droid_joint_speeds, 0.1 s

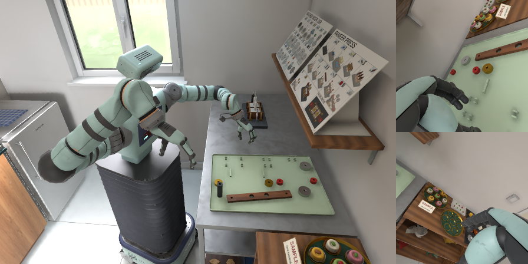R joints 113 92 -58 100 136 -118 77, 455 -327 437, 0 0 -100, 100 0 0, 81, tips 13 -10 103, 18 89 104, 3 90 105. L joints 54 65 -33 122 86 -101 83, 500 215 142, 1 0 -100, -99 14 -1, 38, tips 12 -14 105, 20 -64 105, 5 -65 106. Torso joints 233. Base. Camera 749 -751 874, -39 73 -57, 90 44 -4

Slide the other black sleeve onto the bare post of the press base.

[0.01, 0.00, 0.00, 0.00, 0.01, -0.01, 0.00, 0.00, 0.000, 0.000, 0.000, 0.000, 0.000, 0.000, 0.000, 0.000, 0.000, 0.40, -0.58, -0.46, 0.00, -0.13, -0.38, 0.48, 0.54, 0.000, 0.000, 0.000, 0.000, 0.000, 0.000, 0.000, 0.000, 0.000, -0.002, 0.000, 0.000, 0.00]
